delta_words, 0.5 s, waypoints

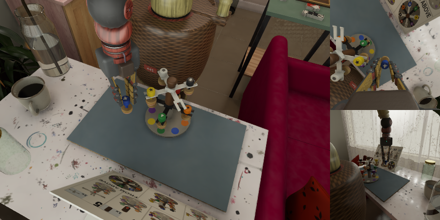R -93 488 401, 0 100 1, -82 1 -57, 24. Camera 680, 4 80 59, 100 -5 0

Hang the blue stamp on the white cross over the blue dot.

R right 71 up 18 near 53 ccw 51 close 5
